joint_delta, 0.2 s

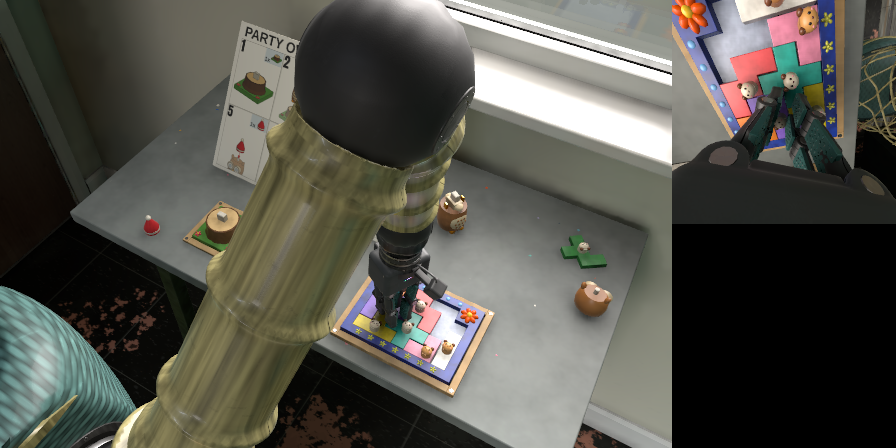R joints 154 12 2 129 -26 -27 140, 576 -259 818, 0 -1 -100, -87 50 0, 16. Torso joints 471. Base. Camera 33 -471 1709, 56 33 -76, 51 -86 0

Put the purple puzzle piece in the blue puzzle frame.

R497499500500500502501510 B500500500
